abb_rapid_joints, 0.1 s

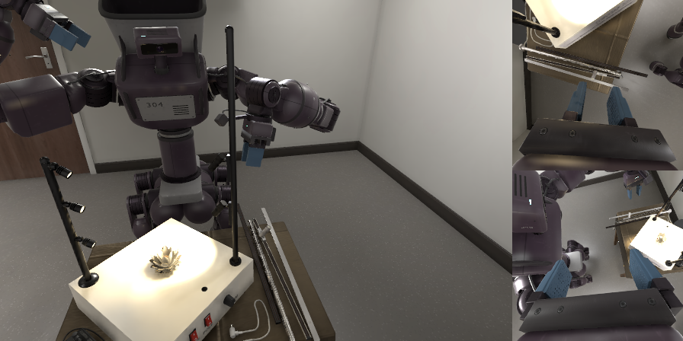R joints 95 74 11 130 -46 89 8, 447 -184 538, 3 78 -63, 100 -2 2, 94. L joints 78 71 -22 117 -96 97 -28, 679 235 256, 18 -22 -96, -98 -9 -16, 36. Torso joints 89. Camera 1383 107 599, -87 17 -46, 20 98 0
T_ROB_R: MoveAbsJ [94.7,74.1,11.4,130.2,-46.0,88.6,7.6], vmax, fine, tool0;
T_ROB_R: g_MoveTo 94.0;
T_ROB_L: MoveAbsJ [77.9,70.5,-21.8,117.1,-96.0,97.1,-28.1], vmax, fine, tool0;
T_ROB_L: g_MoveTo 35.8;
Set_torso [88.5];

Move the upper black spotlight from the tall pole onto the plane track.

T_ROB_R: MoveAbsJ [94.7,74.1,11.5,130.3,-45.9,88.5,7.6], vmax, fine, tool0;
T_ROB_L: MoveAbsJ [90.8,65.7,-32.8,115.1,-100.2,105.4,-24.8], vmax, fine, tool0;
